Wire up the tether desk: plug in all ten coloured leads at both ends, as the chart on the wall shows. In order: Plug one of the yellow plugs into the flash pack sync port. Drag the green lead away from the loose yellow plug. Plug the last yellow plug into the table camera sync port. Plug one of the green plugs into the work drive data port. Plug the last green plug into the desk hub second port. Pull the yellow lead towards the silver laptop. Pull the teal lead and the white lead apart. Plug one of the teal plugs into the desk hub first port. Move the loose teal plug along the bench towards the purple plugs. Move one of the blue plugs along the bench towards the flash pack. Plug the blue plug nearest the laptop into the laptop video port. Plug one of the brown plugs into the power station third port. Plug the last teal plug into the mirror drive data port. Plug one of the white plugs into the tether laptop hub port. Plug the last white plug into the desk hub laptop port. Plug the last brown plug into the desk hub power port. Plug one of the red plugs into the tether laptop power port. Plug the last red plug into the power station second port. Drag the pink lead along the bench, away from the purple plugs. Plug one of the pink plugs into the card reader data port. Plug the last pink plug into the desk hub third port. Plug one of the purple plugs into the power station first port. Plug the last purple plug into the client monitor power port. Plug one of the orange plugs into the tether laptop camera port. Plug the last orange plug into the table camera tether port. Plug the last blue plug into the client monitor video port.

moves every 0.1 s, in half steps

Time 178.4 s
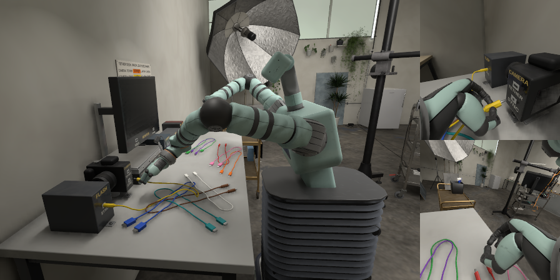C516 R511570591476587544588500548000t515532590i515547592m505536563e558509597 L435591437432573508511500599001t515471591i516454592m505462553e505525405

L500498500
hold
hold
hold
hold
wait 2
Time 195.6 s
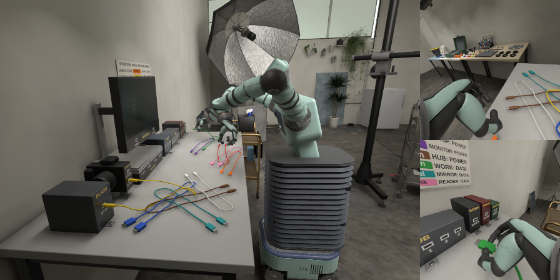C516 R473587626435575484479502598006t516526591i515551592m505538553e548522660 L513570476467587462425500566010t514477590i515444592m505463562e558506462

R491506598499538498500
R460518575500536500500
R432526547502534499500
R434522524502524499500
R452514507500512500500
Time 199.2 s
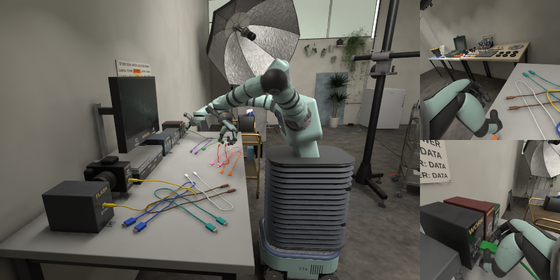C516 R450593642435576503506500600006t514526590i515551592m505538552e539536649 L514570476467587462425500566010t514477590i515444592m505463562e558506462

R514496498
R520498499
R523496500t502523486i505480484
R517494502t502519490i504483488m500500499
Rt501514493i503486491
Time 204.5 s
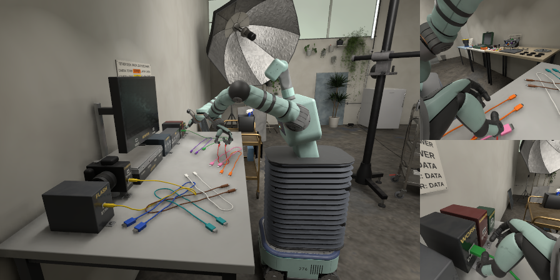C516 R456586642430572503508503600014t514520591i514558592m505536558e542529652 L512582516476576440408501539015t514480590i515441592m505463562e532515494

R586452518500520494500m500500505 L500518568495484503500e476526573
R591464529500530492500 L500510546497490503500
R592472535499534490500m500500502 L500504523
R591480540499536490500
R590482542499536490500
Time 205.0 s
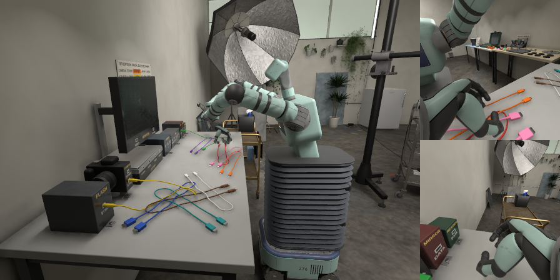C516 R481579652439576521535503593014t514521591i514558592m505536562e551515660 L512584525478574437405500533015t514480590i515441592m505463562e528519506

R591484544499536488500
R592484543497538488500
R592482543497538490500
R591482544497536490500
R591482544495536491500
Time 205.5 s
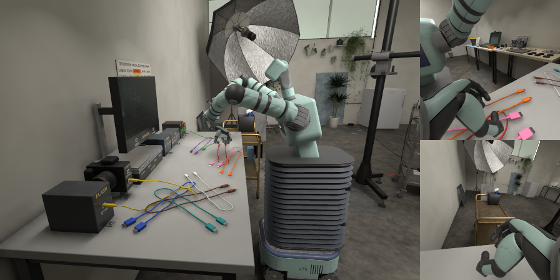C516 R506575664454581536564502577014t514521591i514558592m505536562e562508669 L512584525478575437405500533015t514480590i515441592m505463562e528519505

R591482544495538491500
R591482544495536491500
R591484544495536491500
R588484543496536493500
R569486533497526495500
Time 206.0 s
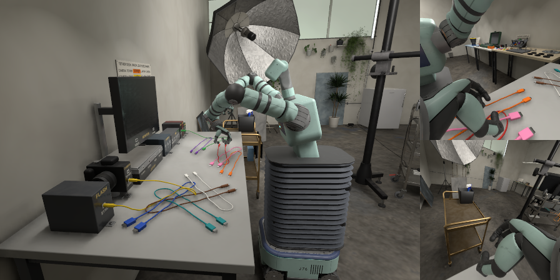C516 R531571676472586543585501553014t514521591i514558592m505536562e577505679 L512584525478575437405500533015t514480590i515441592m505463562e528519505

R549490522497516495500
R528492511499510496500
hold
hold
hold
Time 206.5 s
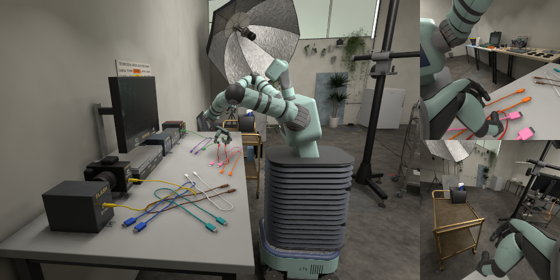C516 R535570678476587544588500548014t514521591i514558592m505536562e582505682 L512584525478575437406500533015t514480590i515441592m505463562e528519505

hold
hold
L503498497
R501496498
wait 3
L503498497 B501497500
B505489500
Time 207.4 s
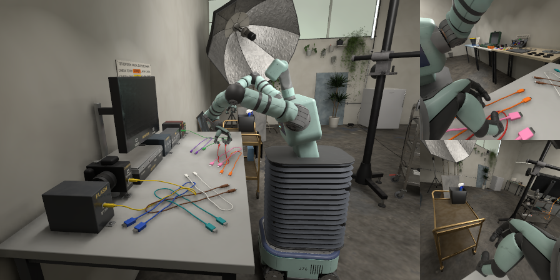C516 R535570678476587544588500548014t514521591i514558592m505536562e582505683 L512584525478575437406500533015t514480590i515441592m505463562e528519506

B510478500
B515467500
B520458500
B523451500
B524446500
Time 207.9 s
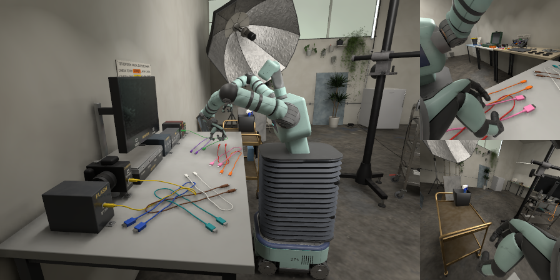C516 R528570699476587544588500548014t514521591i514558592m505536562e575505703 L505584546478575437406500533015t514480590i515441592m505463562e521519526

B525444499
B526444499
B524448500
B521453500
B518461500
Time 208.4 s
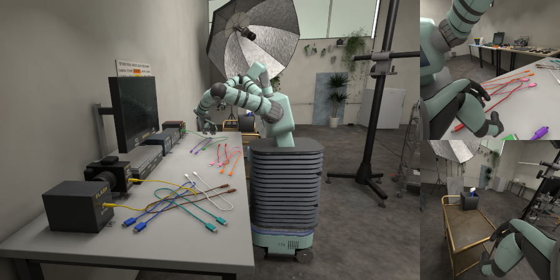C516 R518571731477587544588500548014t514521591i514558592m505536562e565505734 L495584577478574437406500533015t514480590i515441592m505463562e511519557

B514470500
B509481500
B504492500
hold
hold
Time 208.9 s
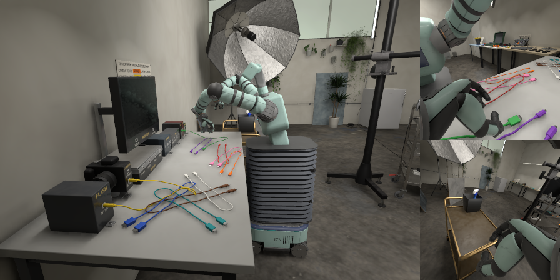C516 R515570740476587544588500548014t514521591i514558592m505536562e562505743 L492584586478575437406500533015t514480590i515441592m505463562e508519566

hold
hold
hold
hold
hold
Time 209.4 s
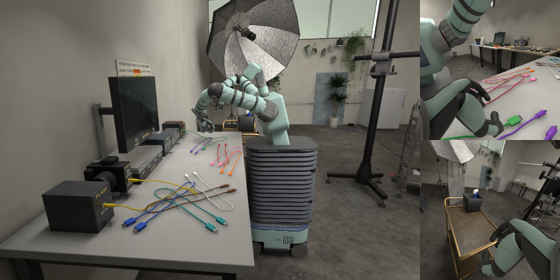C516 R515570740476587544588500548014t514521591i514558592m505536562e562505743 L492584586478574437406500533015t514480590i515441592m505463562e508519566

L500516485
L496534476
L493538475
L494534479
L496522485
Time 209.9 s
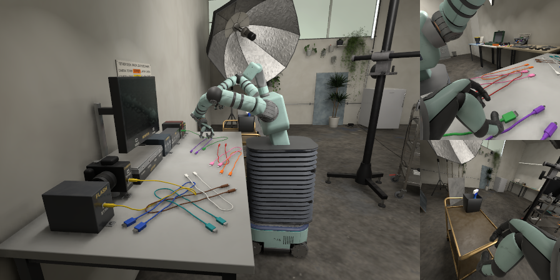C516 R515570739476587544588500548014t514521591i514558592m505536562e562505743 L490593581478574437406500533015t514480590i515441592m505463562e506525563

L499510490
L503504495
hold
hold
L501498498
hold
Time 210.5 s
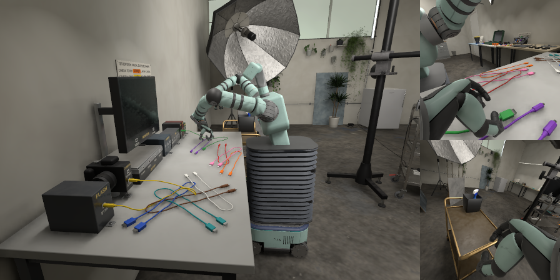C516 R515570740476587544588500548014t514521591i514558592m505536562e562505743 L490595580478574437406500533015t514480590i515441592m505463562e506526562

hold
hold
L499506490
L495516481
L493524473
L492530469
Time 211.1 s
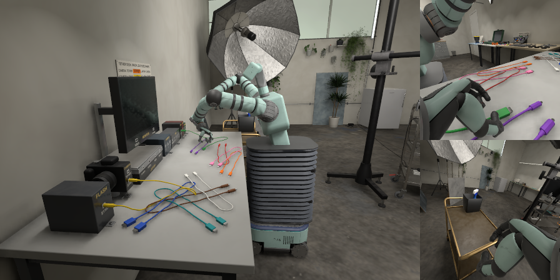C516 R515570740476587544588500548014t514521591i514558592m505536562e562505743 L489598577478575437406500533015t514480590i515441592m505463562e505529560

L492526471
L496520476
L499518488501500502500
L501518496
L502514499
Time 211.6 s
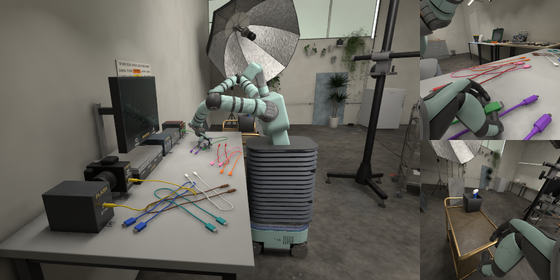C516 R515570739476587544588500548014t514521591i514558592m505536562e562505743 L487605572478574437405500533015t514480590i515441592m505463562e505533558

L502506499
hold
Lt498501501
Lt497501501
hold
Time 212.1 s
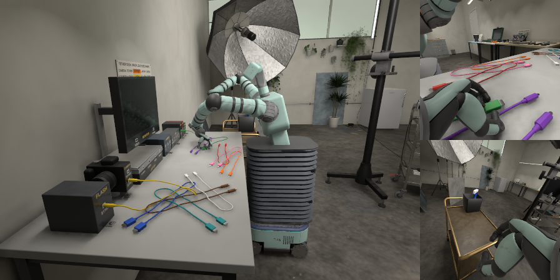C516 R515570740476587544588500548014t514521591i514558592m505536562e562505743 L487606572478574437405499533015t516480590i515441592m505463562e505534558

Lt498498501i500503500
Lt499496501i500505500
Li500505500
Lt498499500i500505500
Lt498502500i501505500
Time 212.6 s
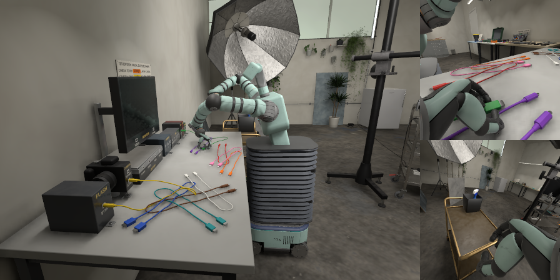C516 R515570740476587544588500548014t514521591i514558592m505536562e562505743 L487606572477574437405499533010t516478590i515447592m505463562e505534558

Li501505500
Li501505500
Lt498500500i500501499
Lt499492498i501507496m500500499
Lt500483494i503515490m500500497
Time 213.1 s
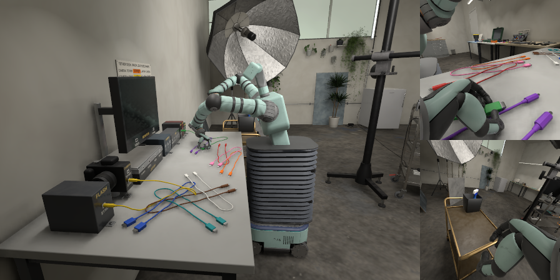C516 R515570740476587544588500548014t514521591i514558592m505536562e562505743 L487606572477574437405499533007t516477590i515452591m505463562e505534558

Lt502475488i505520484
Lt501476487i505521483m500500497
Lt501476486i506522483m500500497
Lt500475485
Li505523482m500500497
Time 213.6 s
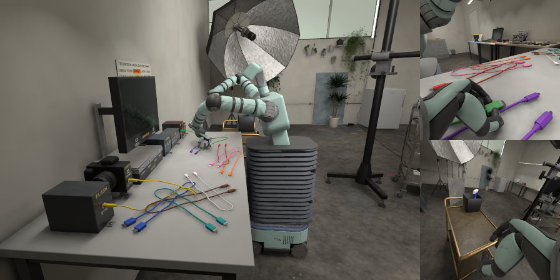C516 R515570740476587544588500548014t514521591i514558592m505536562e562505743 L487606572478574437406499533006t518475591i515451592m505463557e505534558

hold
Lt500475484i506524482m500500498
Lt500475483m500500498
L501500496
L501488496t500474483i506525481m500499498
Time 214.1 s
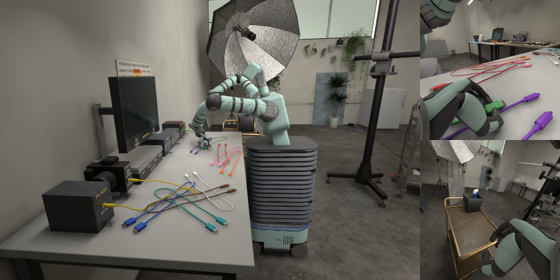C516 R515570740476587544588500548014t514521591i514558592m505536562e562505743 L487606572478574437406499533005t518475591i515451593m505463554e505534558

L501472496500502500500
L504446499498512501500
L505426503498524501500t500474482i506525479
L501430512500530500500
L497446521500534500500
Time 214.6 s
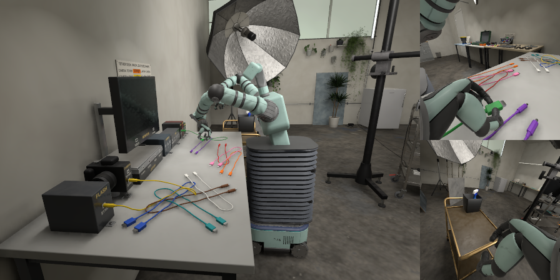C516 R516570739476587544588500548014t514521591i514558592m505536562e562505743 L486590574466574443414499550006t518475592i515451594m505462553e508521559

L490462534498534501500
L485476543498534501500
L484486548500536500500
L484492550500536500500e497500534
L484498550501534502500e496504532
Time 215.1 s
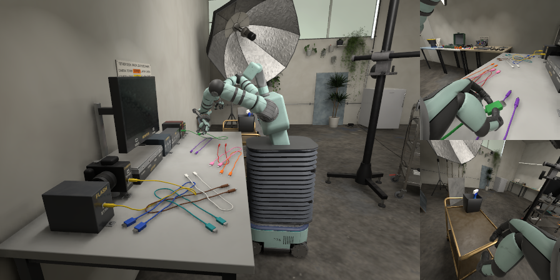C516 R515570740476587544588500548014t514521591i514558592m505536562e562505743 L481586588448574457436500576006t518475592i515451594m505462553e509515568

L484500548501536502500
L484500548500536500500
L482500550500536500500
L482500548502536501500
L479502545502536501500
